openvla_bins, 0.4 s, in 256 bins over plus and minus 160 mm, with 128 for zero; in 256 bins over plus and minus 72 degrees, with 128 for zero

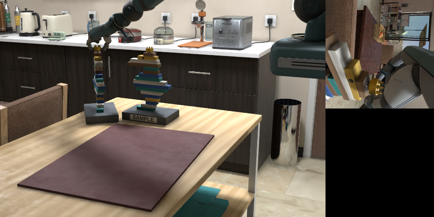R -260 -243 1725, -20 49 85, -97 -1 -23, 21, tips 15 21 125, 15 71 125, 7 43 73. Base. Camera 526, -1 -96 -27

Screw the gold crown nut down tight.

128 128 128 128 128 128 34 129 133 128 129 125 128 128 128 128 128 128 128
